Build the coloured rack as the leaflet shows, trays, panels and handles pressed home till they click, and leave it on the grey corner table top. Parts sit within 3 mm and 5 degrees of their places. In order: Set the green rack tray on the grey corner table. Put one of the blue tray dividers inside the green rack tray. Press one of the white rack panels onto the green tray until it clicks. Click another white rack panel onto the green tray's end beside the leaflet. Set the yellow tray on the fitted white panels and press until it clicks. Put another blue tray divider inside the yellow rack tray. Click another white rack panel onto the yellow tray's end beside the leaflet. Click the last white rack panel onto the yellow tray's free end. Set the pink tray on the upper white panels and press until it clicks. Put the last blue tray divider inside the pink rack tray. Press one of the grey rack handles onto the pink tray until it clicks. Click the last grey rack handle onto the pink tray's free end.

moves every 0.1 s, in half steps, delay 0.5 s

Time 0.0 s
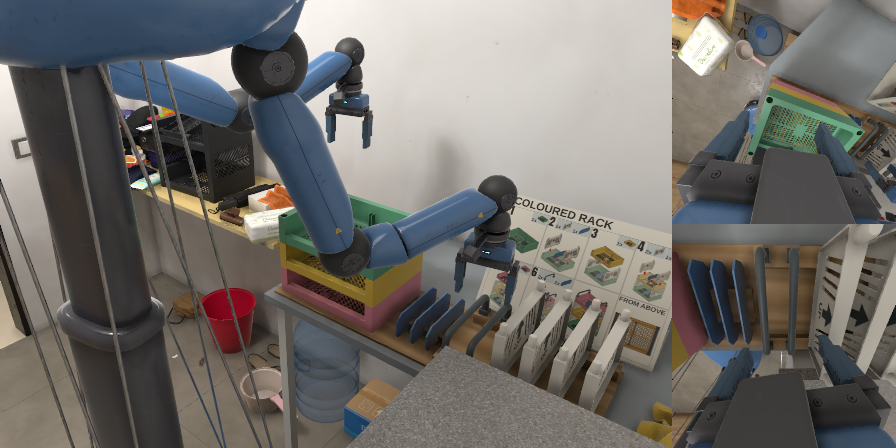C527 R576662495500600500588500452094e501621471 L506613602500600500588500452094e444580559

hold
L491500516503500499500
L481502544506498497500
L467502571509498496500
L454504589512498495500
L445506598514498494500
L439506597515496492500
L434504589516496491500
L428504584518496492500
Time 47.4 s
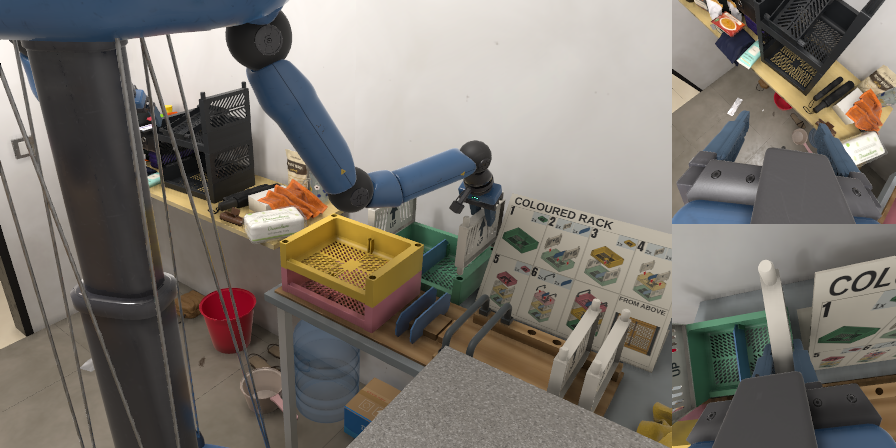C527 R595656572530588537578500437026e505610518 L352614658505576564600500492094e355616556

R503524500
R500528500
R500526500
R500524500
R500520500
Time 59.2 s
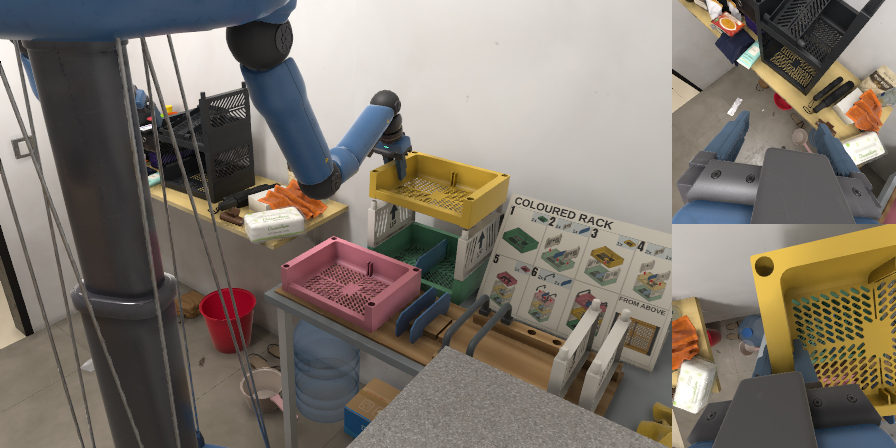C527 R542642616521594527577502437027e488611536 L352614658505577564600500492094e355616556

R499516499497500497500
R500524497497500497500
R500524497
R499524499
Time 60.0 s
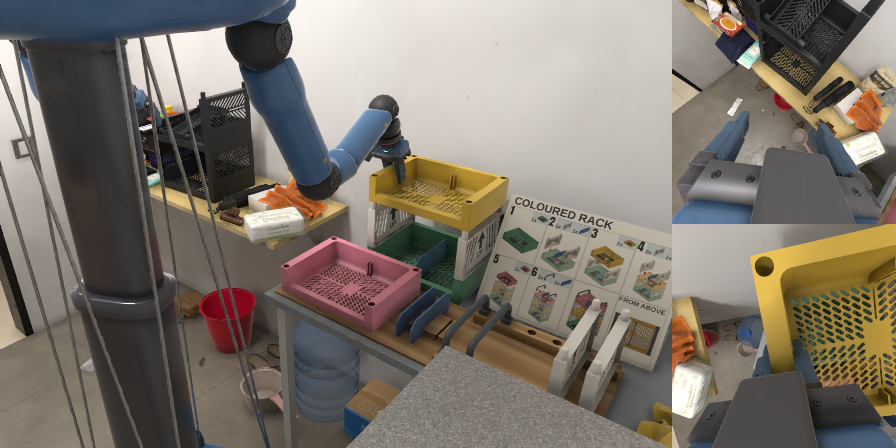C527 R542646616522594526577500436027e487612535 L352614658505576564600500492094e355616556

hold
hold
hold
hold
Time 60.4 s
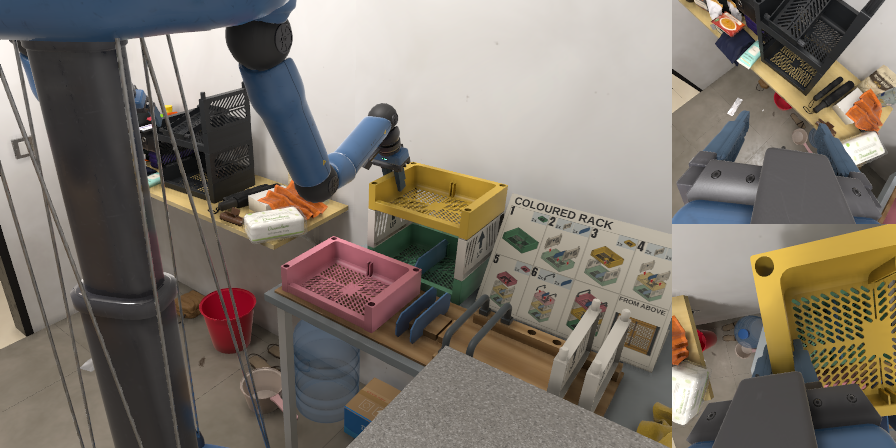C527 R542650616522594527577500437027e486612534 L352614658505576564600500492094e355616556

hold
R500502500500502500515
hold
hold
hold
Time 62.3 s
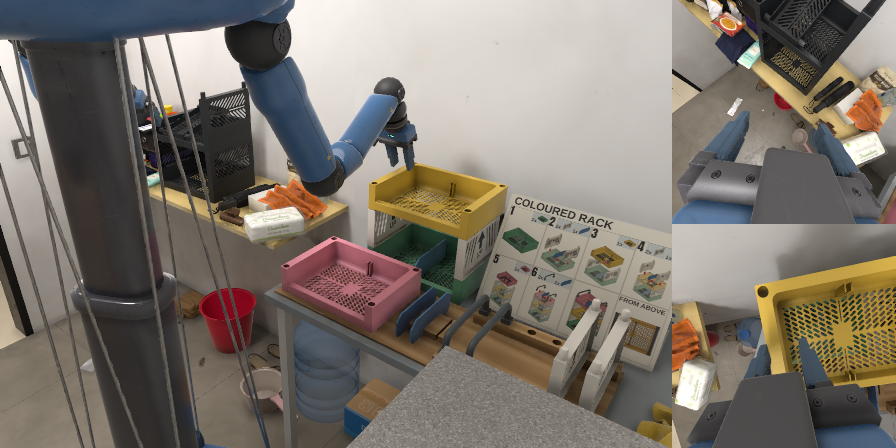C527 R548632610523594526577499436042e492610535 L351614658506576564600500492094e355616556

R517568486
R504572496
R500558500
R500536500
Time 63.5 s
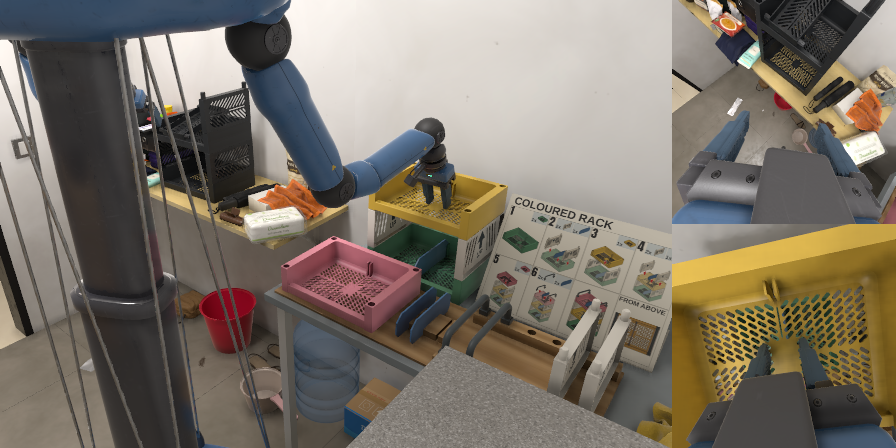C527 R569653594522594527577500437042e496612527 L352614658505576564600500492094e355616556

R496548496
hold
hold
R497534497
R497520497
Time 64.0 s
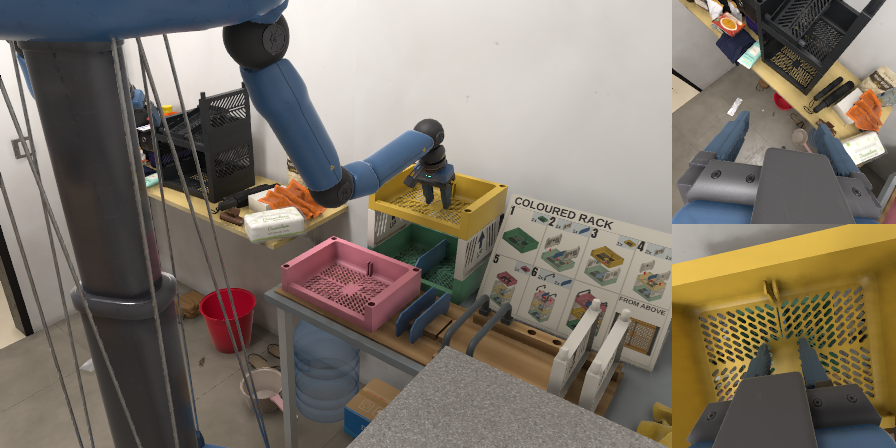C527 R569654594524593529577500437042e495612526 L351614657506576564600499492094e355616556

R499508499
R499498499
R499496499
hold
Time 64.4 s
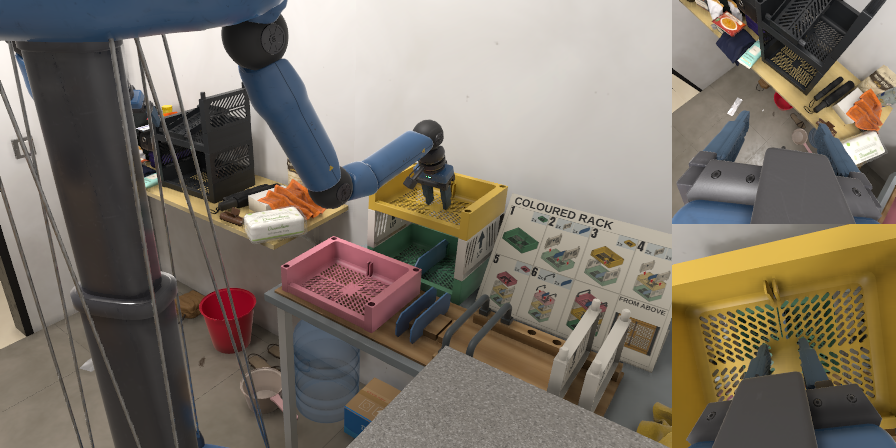C527 R569654594524593529577500437042e495612526 L351614657506576564600499492094e355616556

hold
hold
R500474500
R497448500
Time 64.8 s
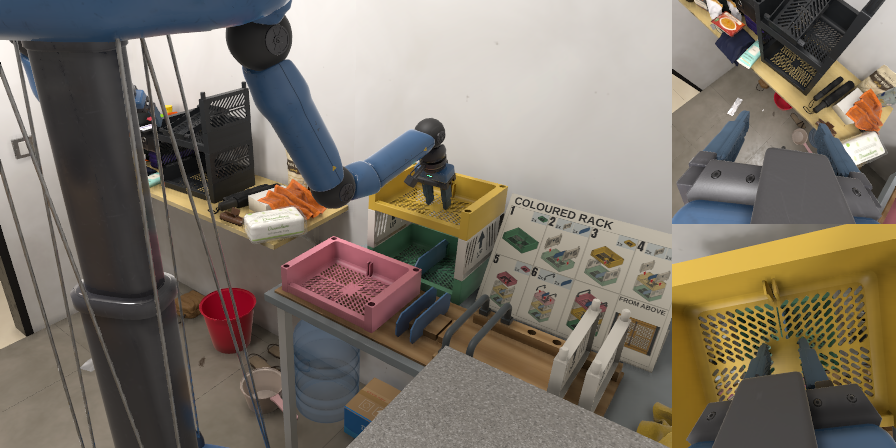C527 R569654594522594527577500437042e496612527 L352614658505577564600500492094e355616556

R483436495500498500500
R464436485503494500500
R439450474506488497500
R418470467508486497486
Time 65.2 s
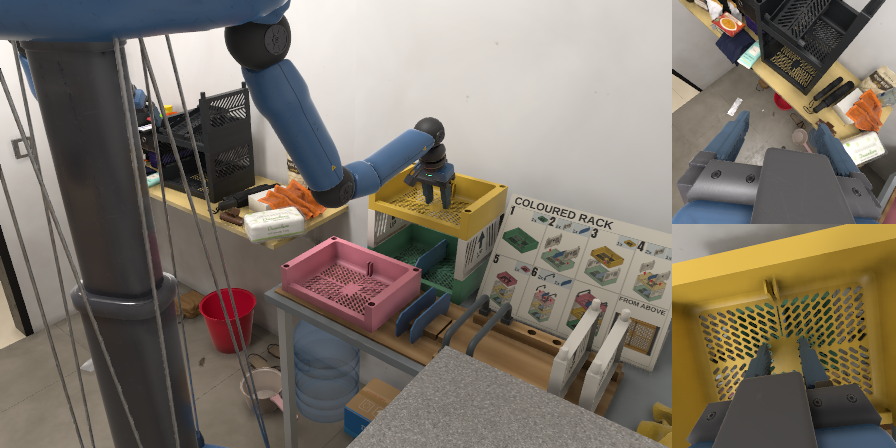C527 R568651594522594527577500437042e496612527 L352614658505576564600500492094e355616556

R408490463508484497500
R406504462508484497500
R409522462508484497500
R416540466508484497500
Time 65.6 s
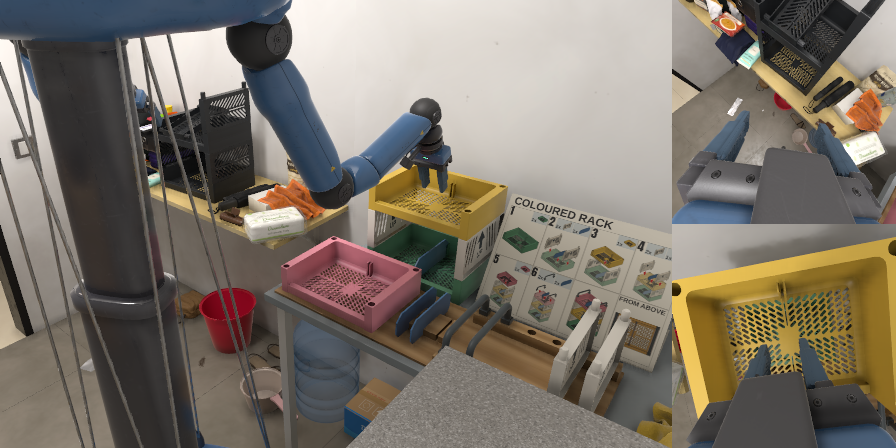C527 R561638591522593530580500440042e492614524 L352614658505577564600500492094e355616556

R432560473506488497500
R450574479504492499500
R470570488503494500500
R487554493
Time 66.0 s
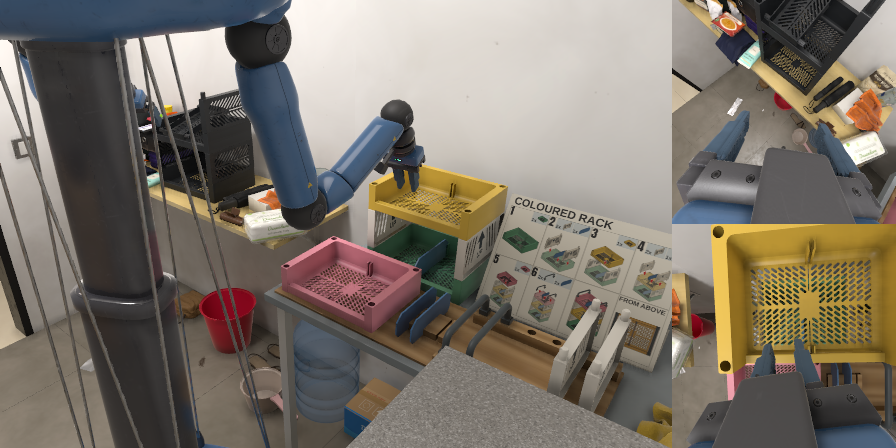C527 R541638582521590538587501450028e476621511 L352614658505576564600500492094e355616556

R497530497
R500510500
hold
hold
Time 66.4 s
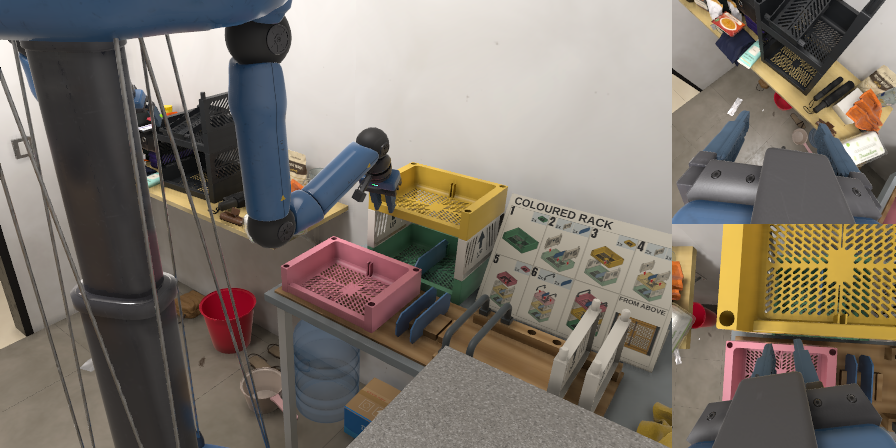C527 R529653578519588543590502457028e463622498 L351614658505576564600500492094e355616556

hold
B497498492
B492493479
B486488464
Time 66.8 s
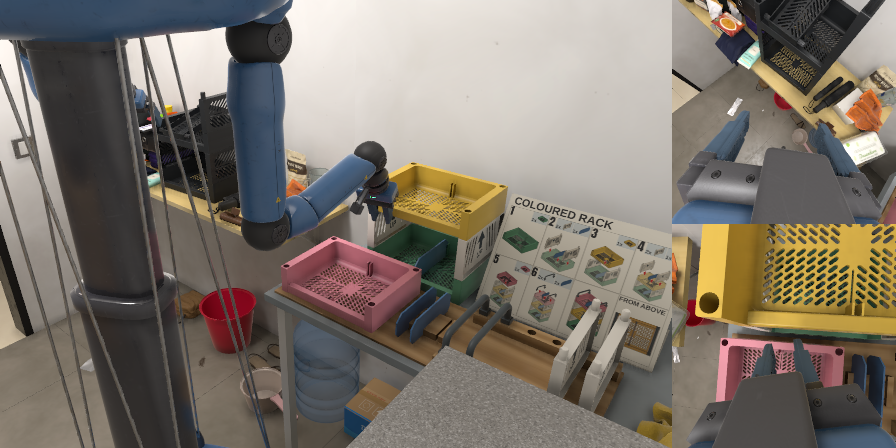C527 R529657578519588543590502457028e462622497 L352614658505576564600500492094e355616556

B481484451
B476481441
B474478434
B472478430
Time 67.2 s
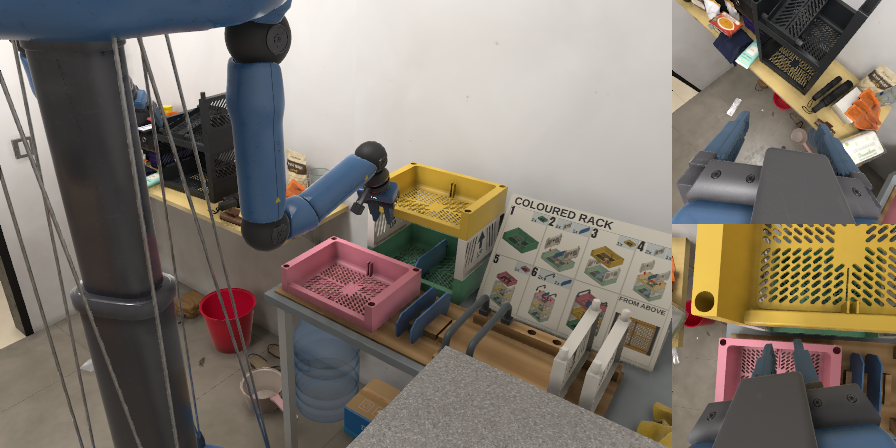C527 R531656573520588542589501454028e463622494 L356615659508577564599499489094e358616556

B472478430
B474480433
B477482440
B481485449
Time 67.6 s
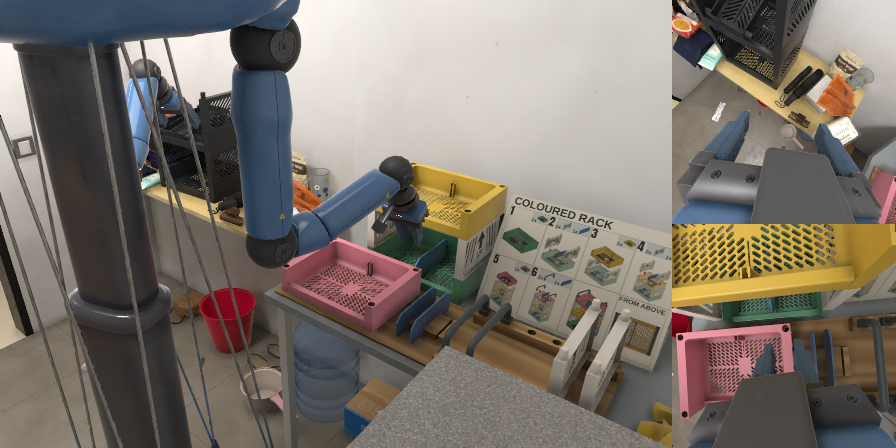C527 R550657538527588538580502439028e468622473 L393614653518577562596500472094e375616552

B485488461
B491492476
B497496490
hold
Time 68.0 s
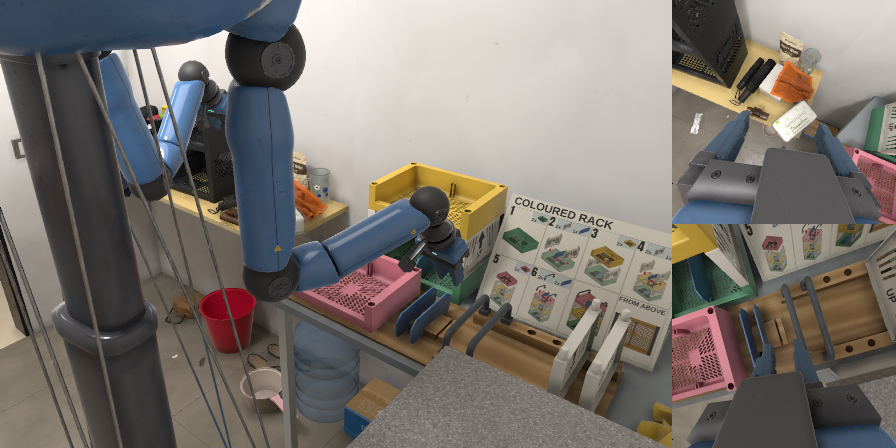C527 R562657494534588532566502425028e469622447 L431614638530576557588500453094e394616543

hold
hold
hold
hold
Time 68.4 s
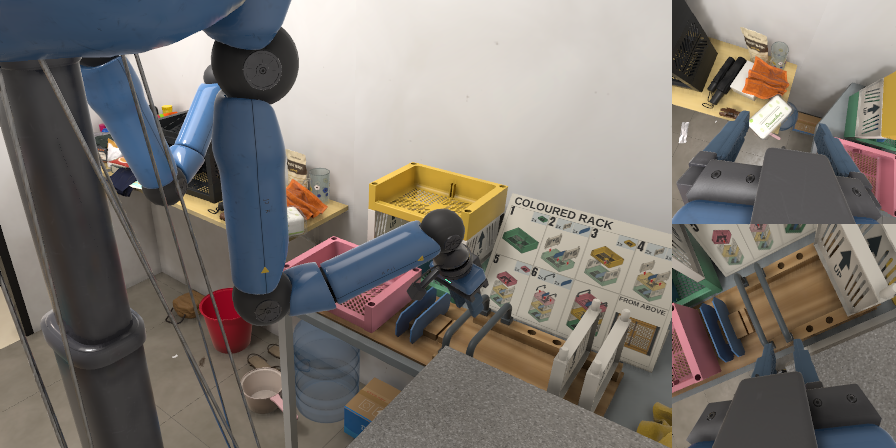C527 R564657475537588529559502419028e468622437 L446613630535576554584500446094e401616539

hold
hold
hold
hold
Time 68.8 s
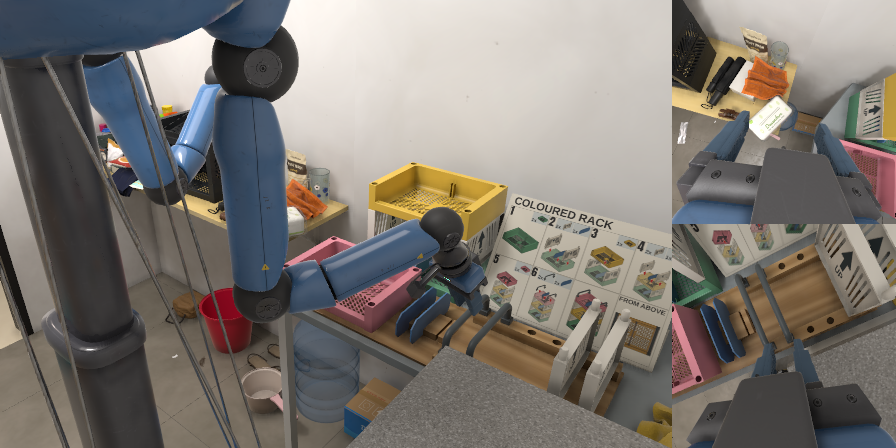C527 R564657478537588529559502419028e468622438 L446615632535577554584500446094e401616539

R491512522501496498500
R485528546503492497500
R477540566504488495500
R471546579506486493500
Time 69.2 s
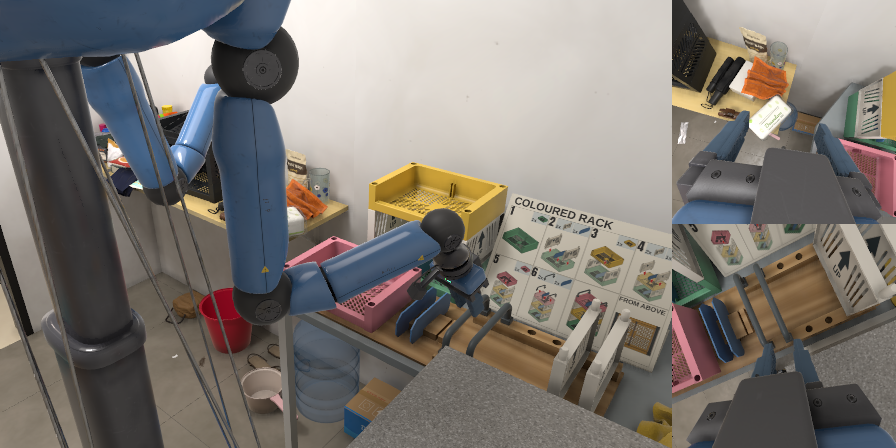C527 R564657476537588529559502419028e468622437 L446614631535576554584500446094e401616539

R469550585506486493500
R469552587507484492500
R469552587507484492500
R470550583506484493500
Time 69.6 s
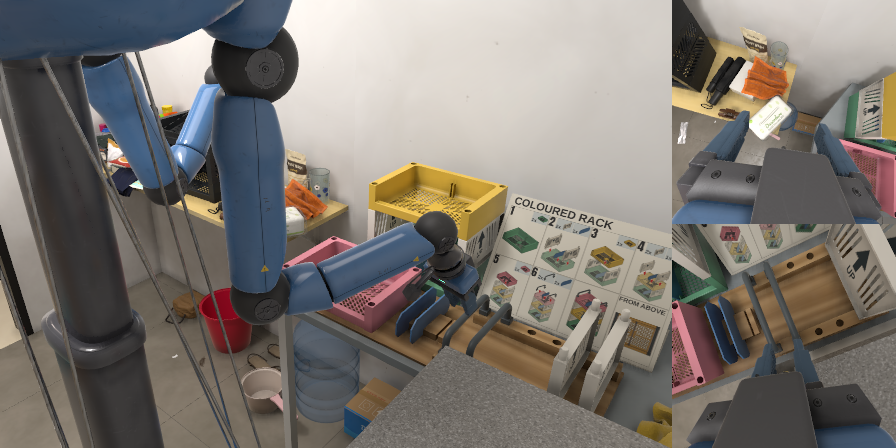C527 R561662486537587532564501423028e466622437 L446614631535576554584500446094e401616539

R476538568506488495500
R482526549505492497500
R490514526502494499500
hold
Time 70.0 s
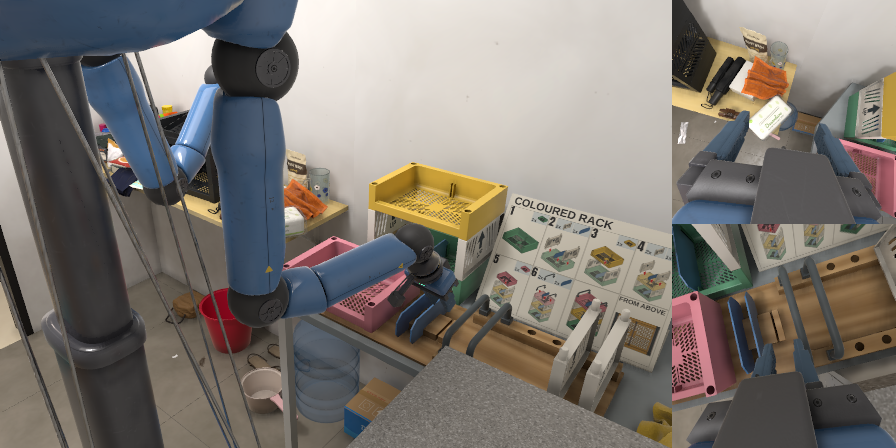C527 R555673505538583540572500431028e466622435 L446614631535576554584500446094e401616539

hold
hold
hold
hold
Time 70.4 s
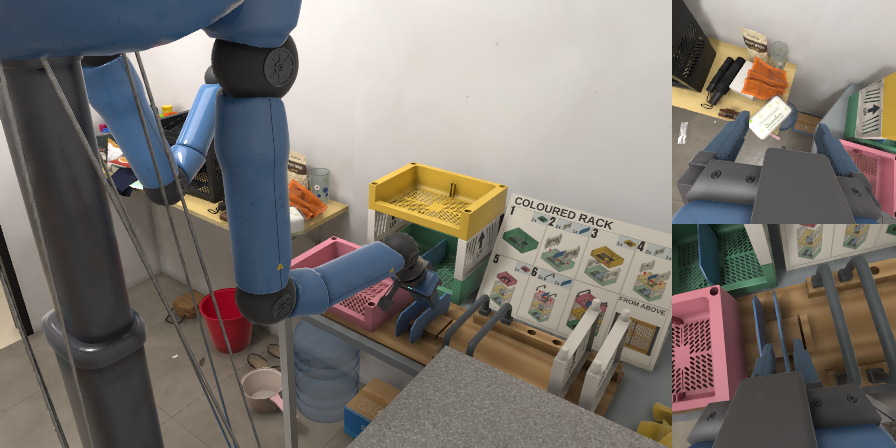C527 R551680516537581545577500436028e469622437 L446614631535576554584500446094e401616539

R501500498
hold
R499500498
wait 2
R513512514
R523528530501500498500
R531542538
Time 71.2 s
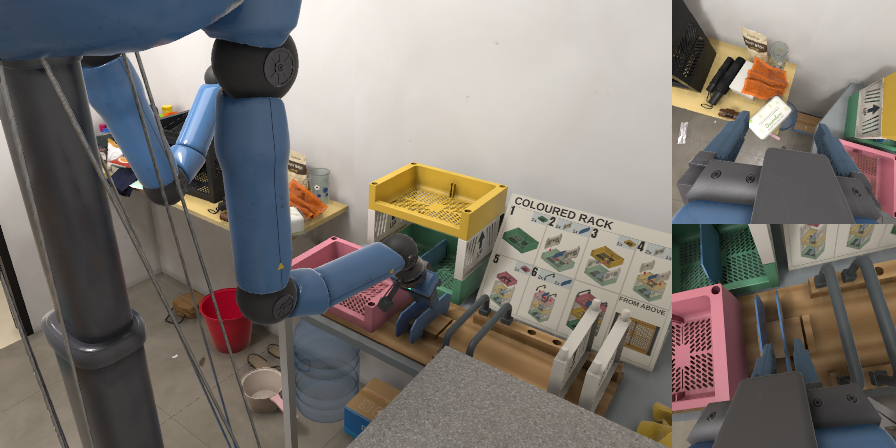C527 R551680516537581545577500436028e469622437 L446614631535576554584500446094e401616539

R532550541
R523548530
R509540511
R502526501
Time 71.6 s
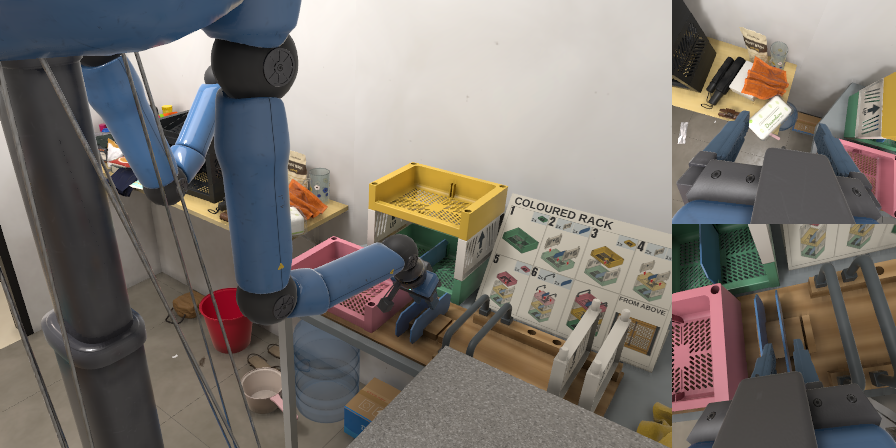C527 R552682518537581545577500436028e472622440 L446614631535576554584500446094e401616539

R501512498
R498504499
hold
R500500500
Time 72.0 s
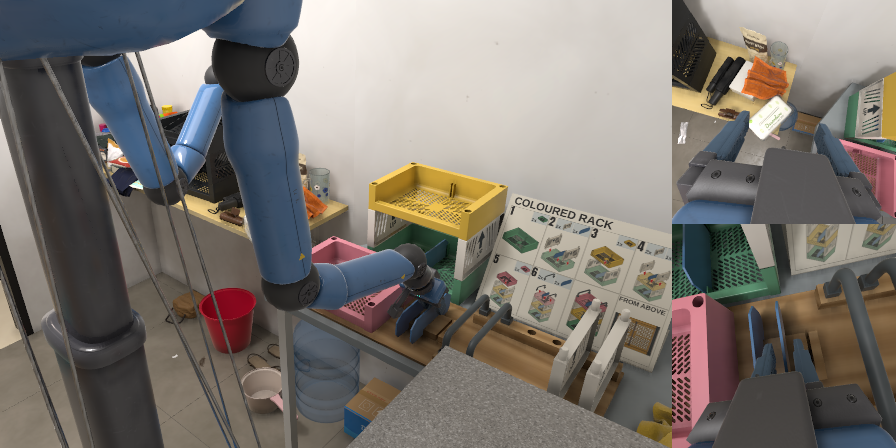C527 R558693525538581545577500436028e480621447 L446614631535577554584500446094e401616539

R502500501500500500472
hold
hold
hold
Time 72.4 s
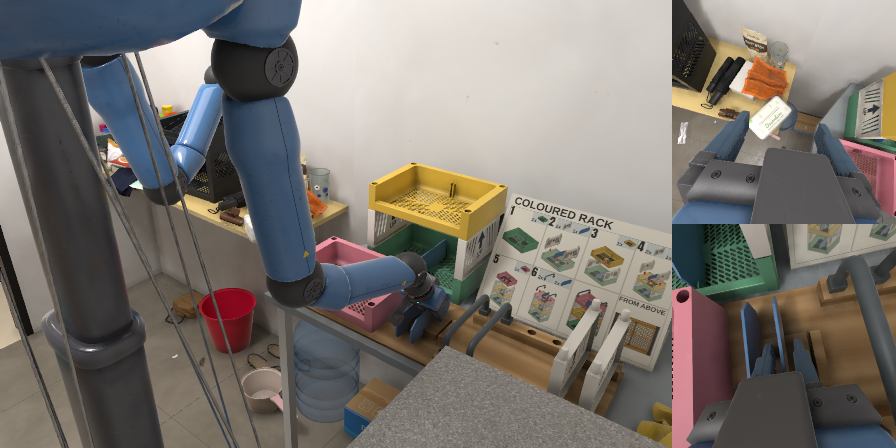C527 R558695525538581545577500436028e480621447 L446614631535576554584500446094e401616539

hold
hold
hold
hold
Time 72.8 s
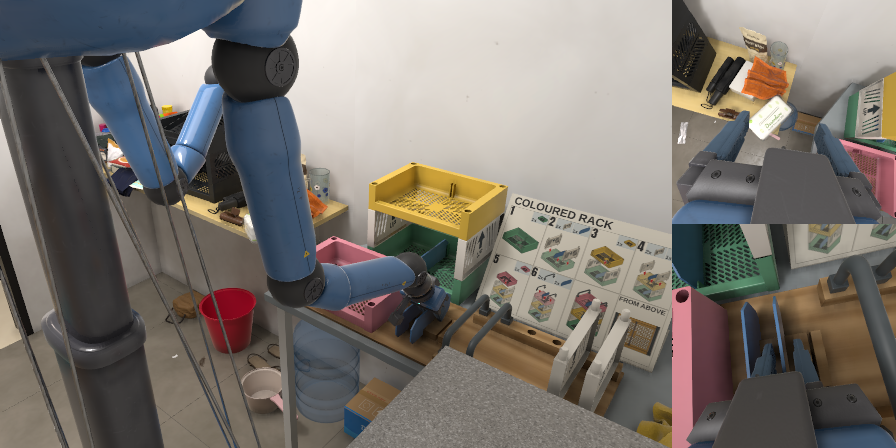C527 R558696525538581545577500436022e480621447 L446614631535576554584500446094e401616539

R498472499
R498442499
R498418501
R499402504
R497396510
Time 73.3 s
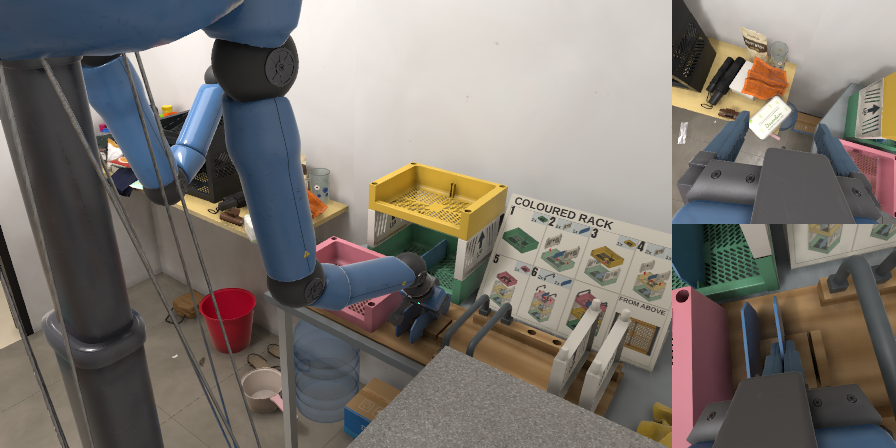C527 R558695525538581545577500436007e480621447 L446614631535576554584500446094e401616539

R494396515
R491398522
R490400528
R487404538
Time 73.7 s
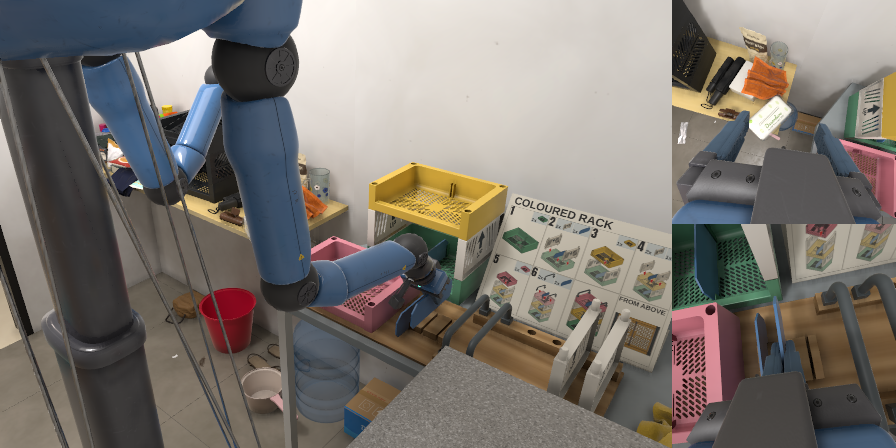C527 R558679525538581545577500436007e477622445 L446614631535576554584500446094e401616539

R484406547
R483414558
R485422566
R488432578
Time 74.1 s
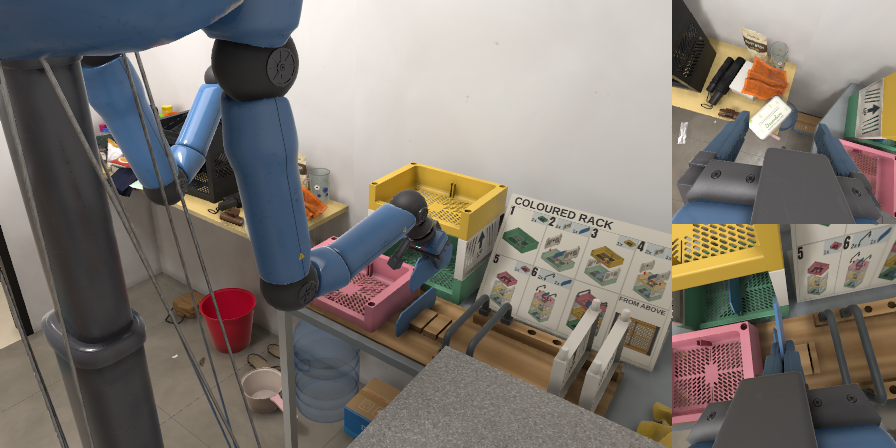C527 R556656530538581545577500436007e478621446 L446614631535576554584500446094e401616539

R491442587
R500456594
R509468598
R520476597
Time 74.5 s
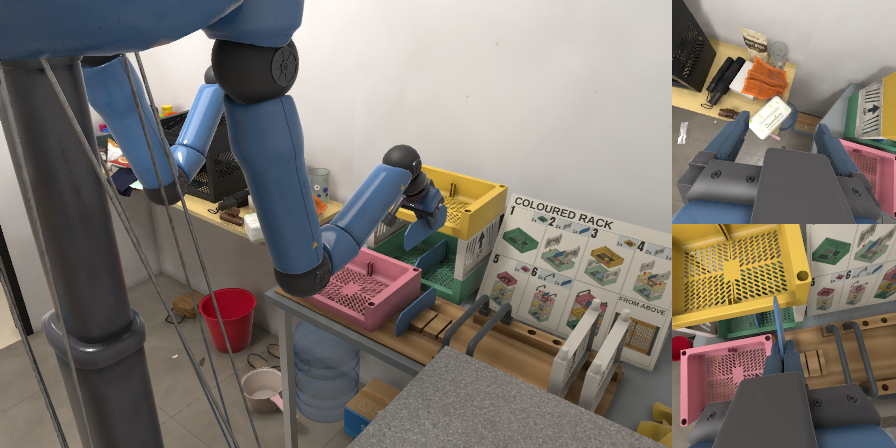C527 R552637542538581545577500436007e485619457 L446614631535576554584500446094e401616539

R530482596
R541486595
R548492591
R556500581
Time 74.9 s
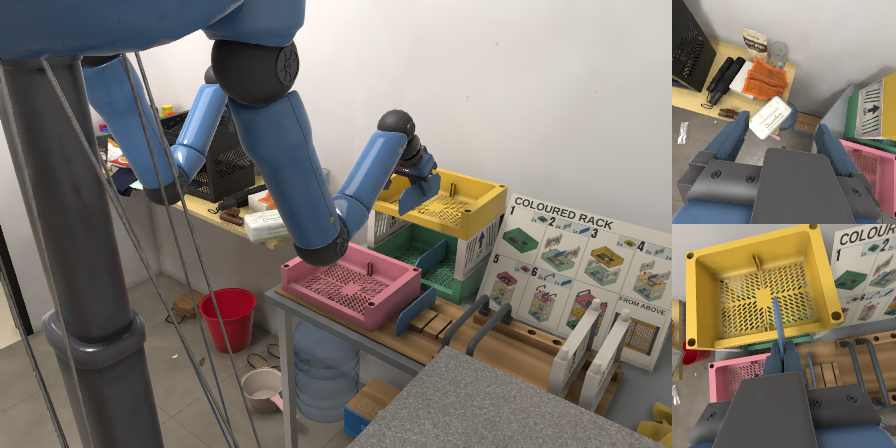C527 R552627563538581545577500436007e492612474 L446614631535576554584500446094e401616539

R557510569
R542524548
R526532524
R512524508
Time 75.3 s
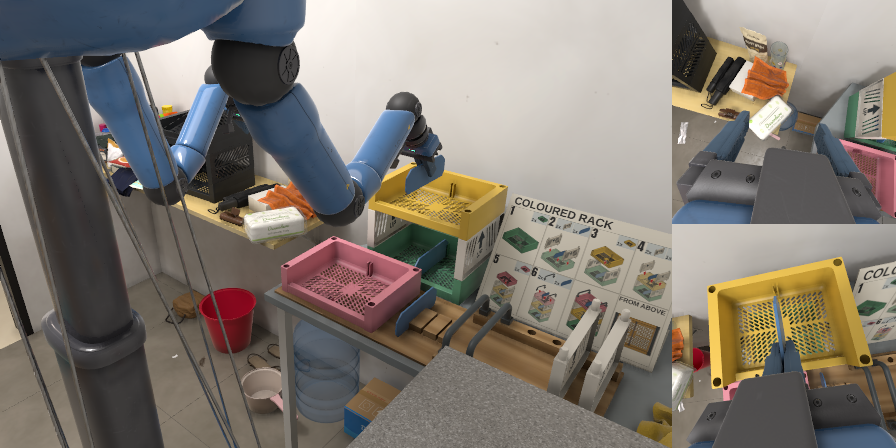C527 R560624584538581545577500436007e500599491 L446614631535576554584500446094e401616539

hold
hold
hold
R500516500
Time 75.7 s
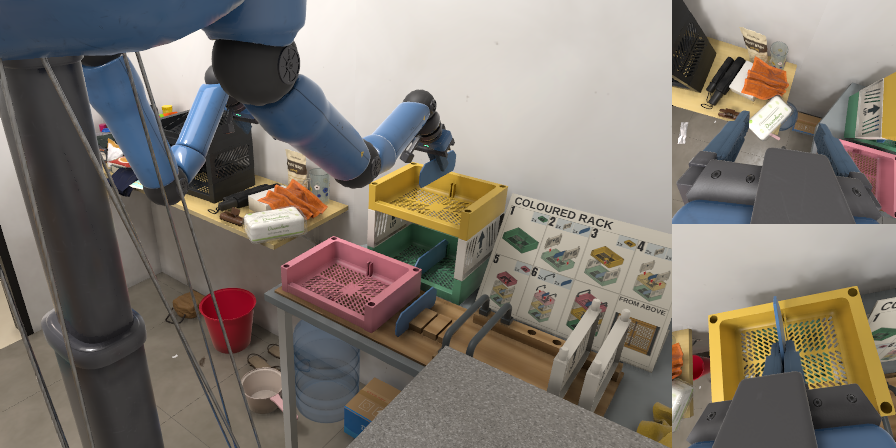C527 R570628595538581545577500436007e507588500 L446614631535577554584500446094e401616539

R500534500
R498544499
R498544499
R501546498
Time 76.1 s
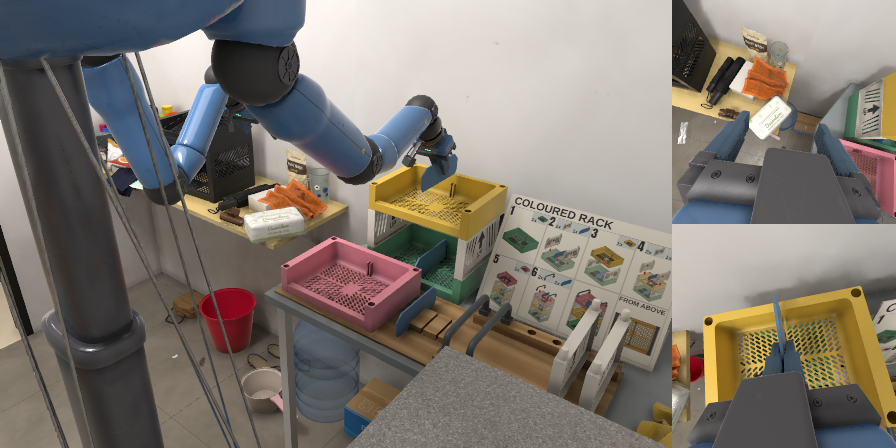C527 R570629595538581545577500436007e507587500 L446614631535576554584500446094e401616539

R501542498
R501540498
R500534500
R500520500
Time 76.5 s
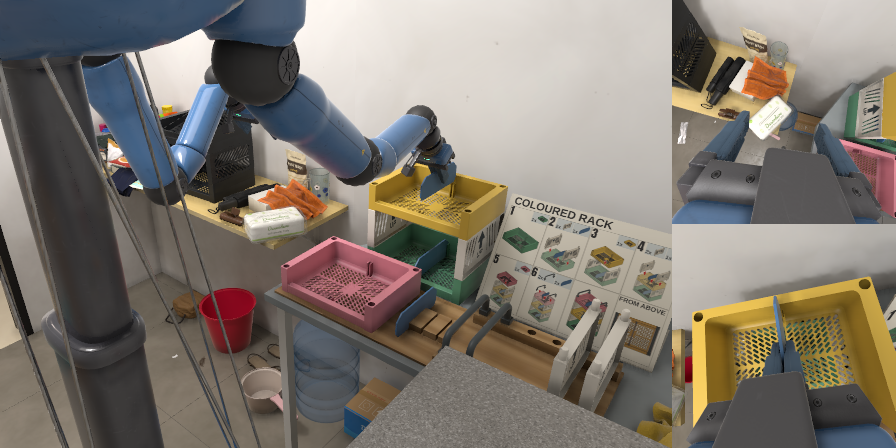C527 R570638595538581545577500436007e507588500 L446614631535576554584500446094e401616539

R499506498
R499502498
hold
R500502500500500500519
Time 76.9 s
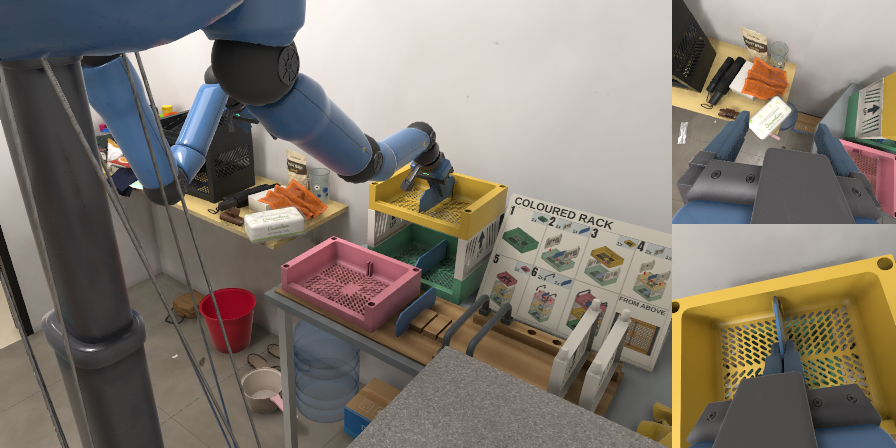C527 R570647595538581546577500436007e508586501 L446614631535576554584500446094e401616539

hold
hold
hold
hold
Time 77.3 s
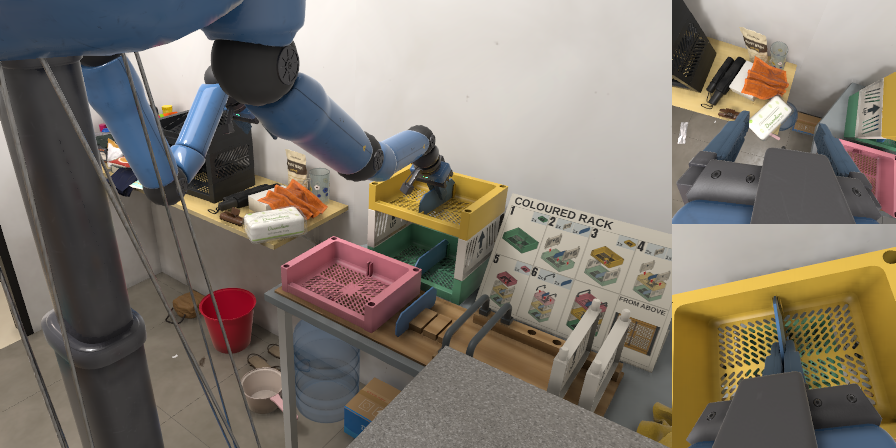C527 R570648595538581545577500436007e508586501 L446614631535576554584500446094e401616539

hold
hold
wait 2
R500472500
R501442498
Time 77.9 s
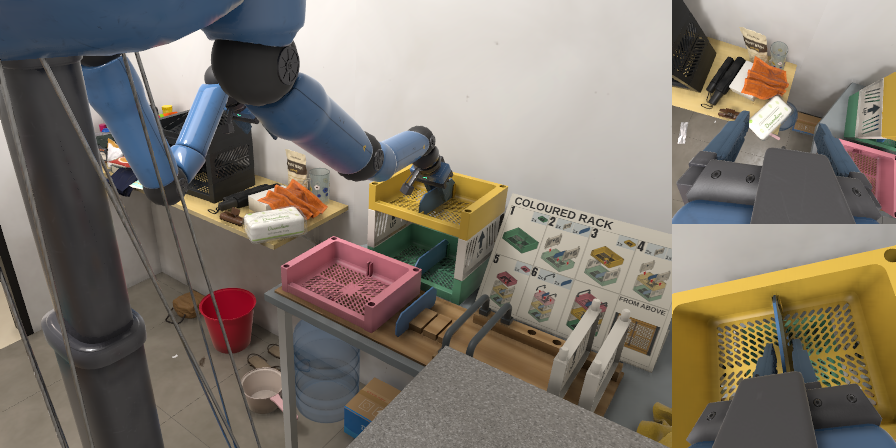C527 R570648595538581545577500436026e508586501 L446614631535577554584500446094e401616539

R502416494
R504404487
R509410469
R518428447498500501518
R527456422
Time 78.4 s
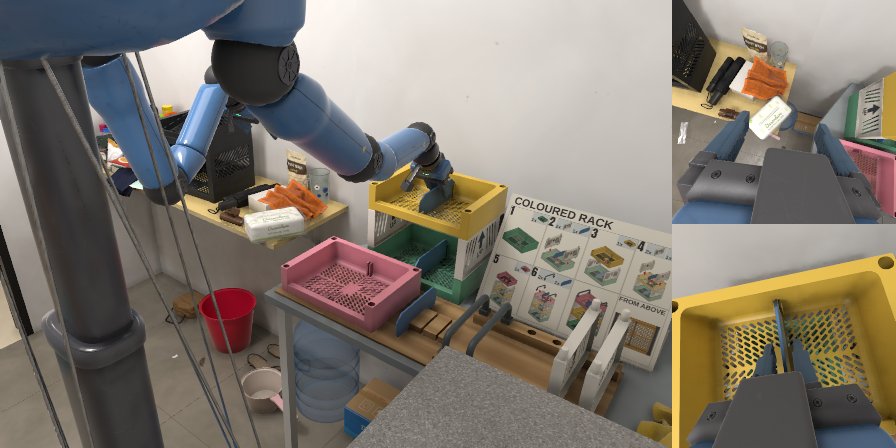C527 R570642595538581546577500436026e507587500 L446614631535576554584500446094e401616539

R532480405498500501500
R534502397497500503500
R536516398
R533528399498502501500
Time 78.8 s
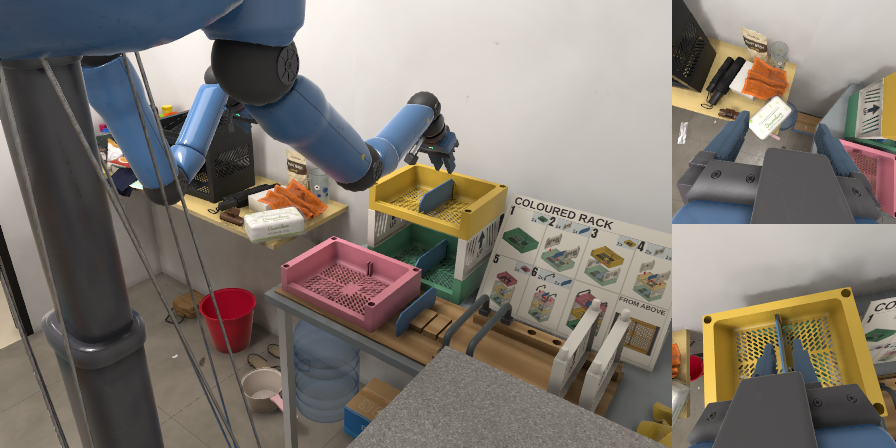C527 R572623589537581545577500436026e508591496 L446614631535576554584500446094e401616539

R530532403498502501500
R532534403497500503500
R532534403
R532534405498500501500
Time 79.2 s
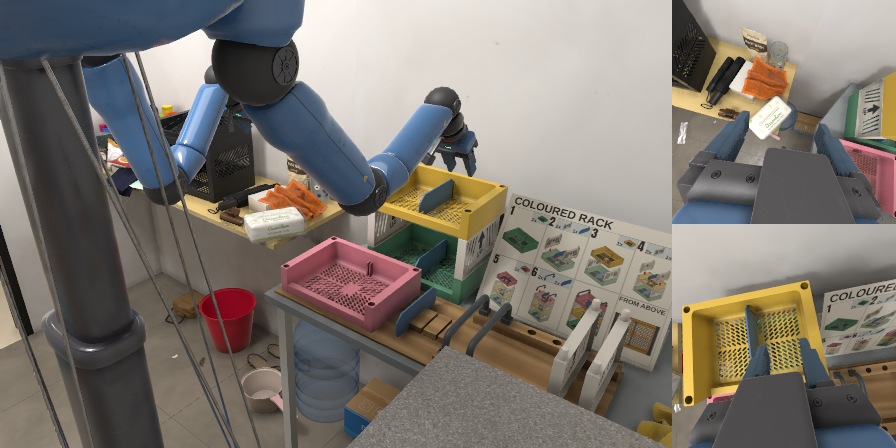C527 R579622567536582544577500436044e509600484 L446614631535576554584500446094e401616539

R532536405496500501500
R532536403
R530536403497500503500
R532534405
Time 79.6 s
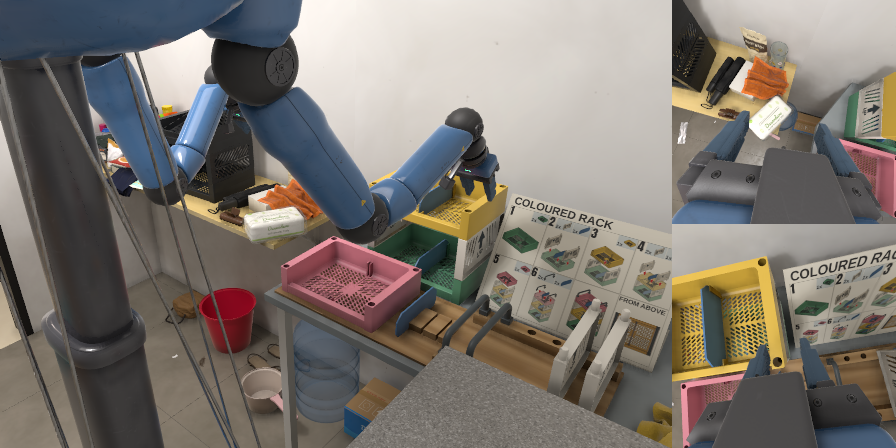C527 R586629546535583543577500436044e509607471 L446614631535576554584500446094e401616539

R532536405498500501500
R530536403498500501500
R530536403497500503500
R532534405
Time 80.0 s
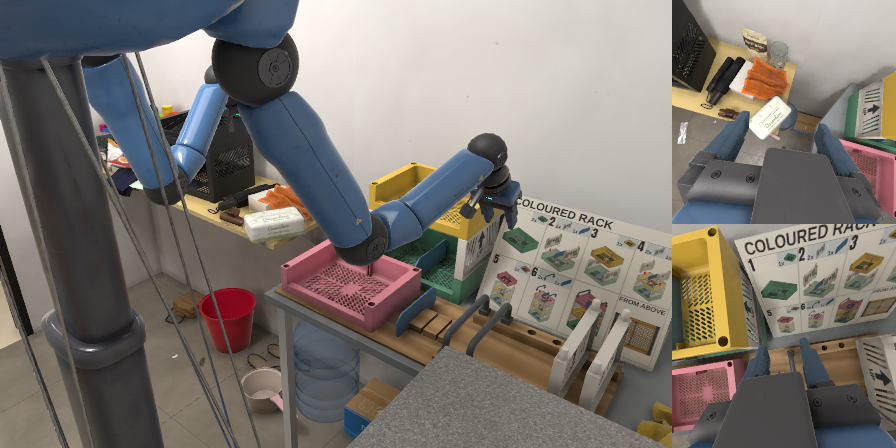C527 R593637524534585541577500436044e508611461 L446614631535576554584500446094e401616539

R532534405498502501500
R532534405496502501500
R532534403496500501500
R530534403498500501500
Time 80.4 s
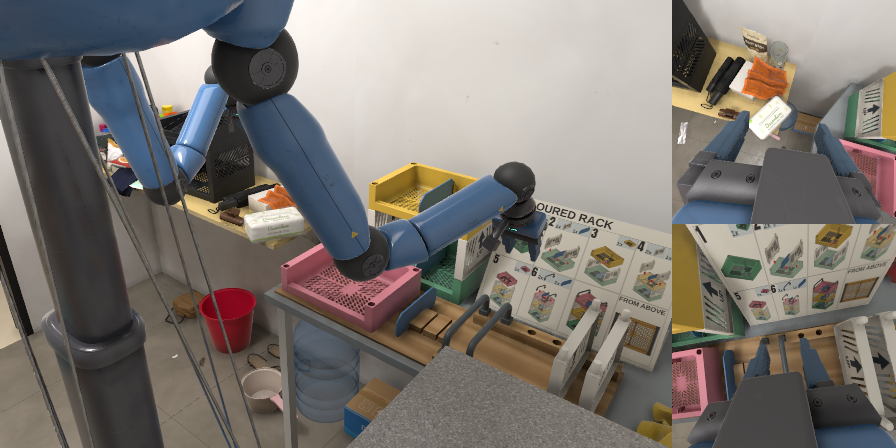C527 R600645503532586540577500437044e508613452 L446614631535576554584500446094e401616539

R529532408498500501500
R524526424498500501500
R518518445
R510508472
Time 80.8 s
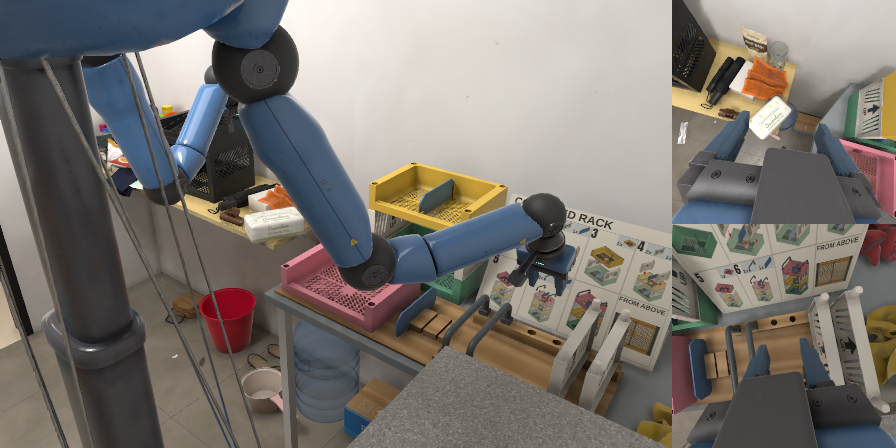C527 R607653482531587538577500436044e511612446 L446614631535576554584500446094e401616539

R502502492
hold
hold
hold
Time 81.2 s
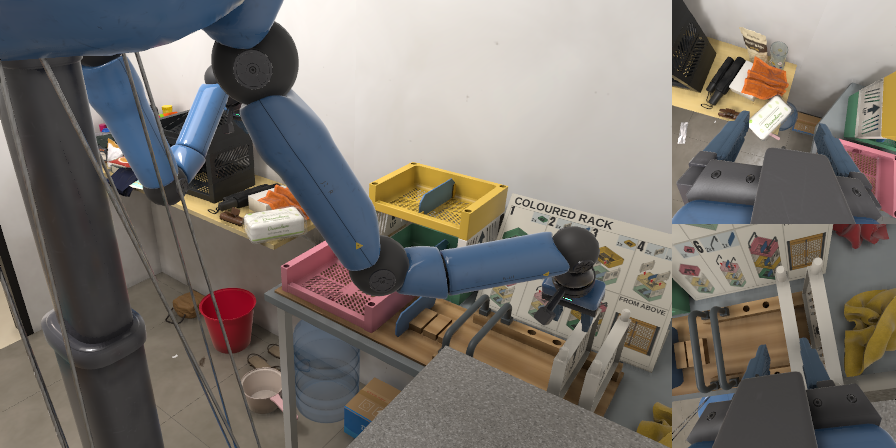C527 R613659465530588537577500436044e515611440 L446614631535576554584500446094e401616539

hold
R511514514499500502500
R521528527
R529540536
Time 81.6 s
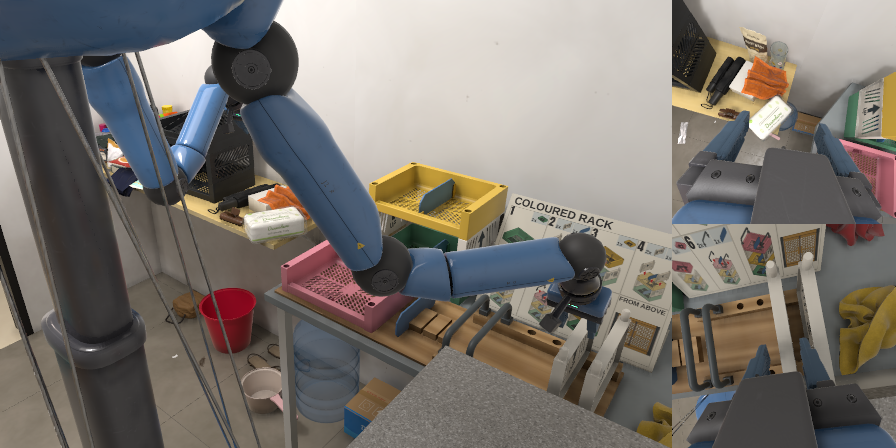C527 R613659464531588537577500436044e515610440 L446614631535576554584500446094e401616539

R531550536
R522550525
R509542511
R501526502500500500500
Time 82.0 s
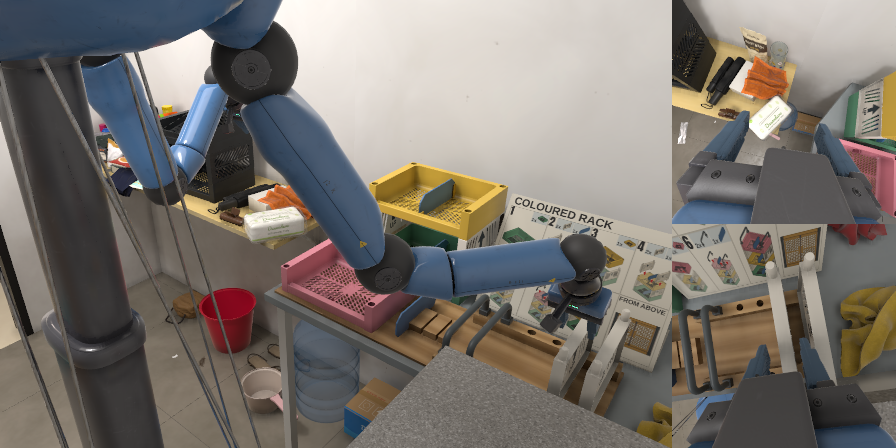C527 R615663467530588536577500436044e518609441 L446614631535576554584500446094e401616539

R498512499
hold
hold
R502498501500500500460
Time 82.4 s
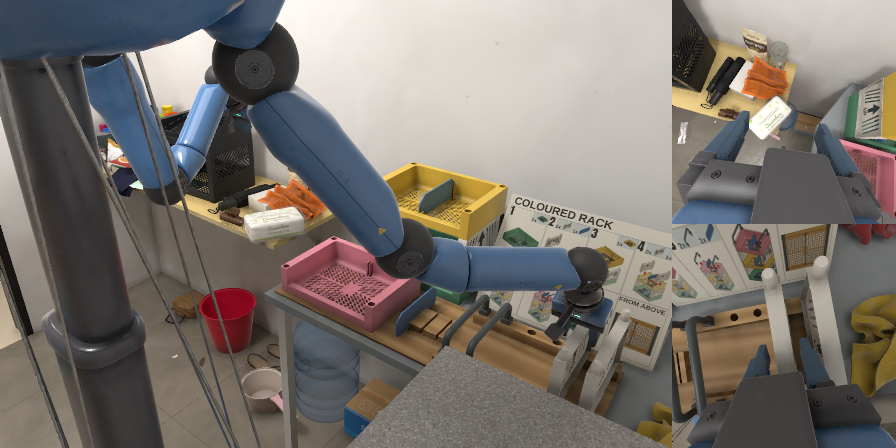C527 R620673472530588536577500436044e525604444 L446614631535577554584500446094e401616539

R502500501500500500460
R500500500500500500460
hold
R498498499500500500460
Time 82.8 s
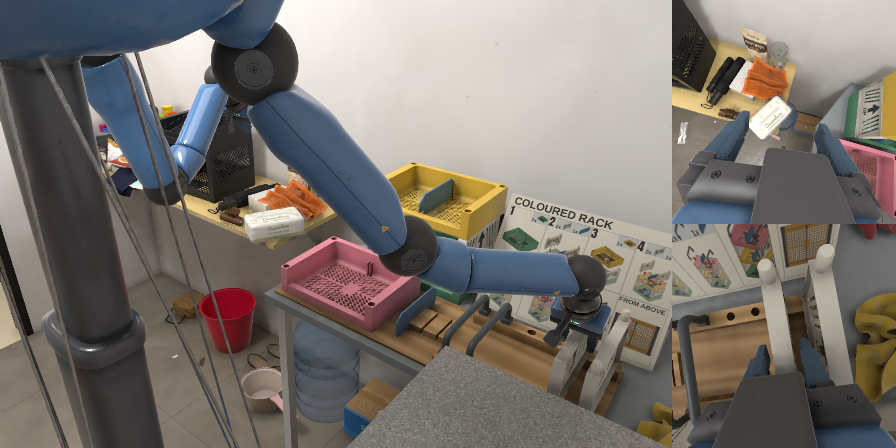C527 R620675472530588536577500436044e525604444 L446614631535576554584500446094e401616539

R500498500500500500473
hold
hold
hold
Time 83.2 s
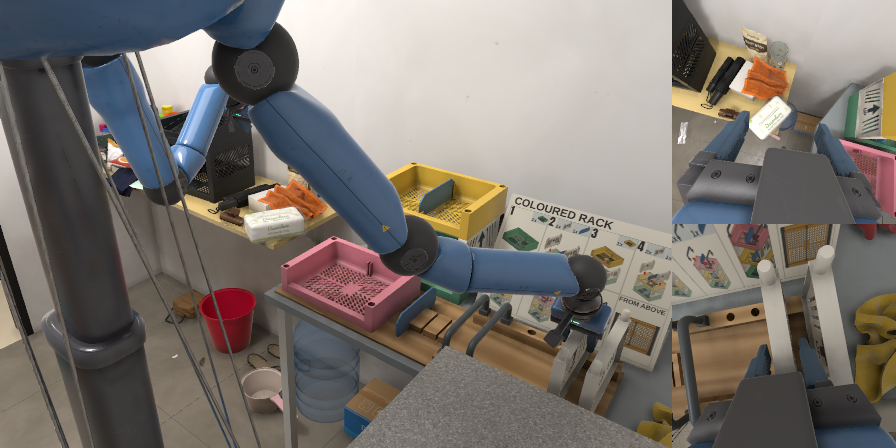C527 R620675472529588536577500436027e526603444 L446614631535576554584500446094e401616539

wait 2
R498472499
R499442502
R497420512
R492408527
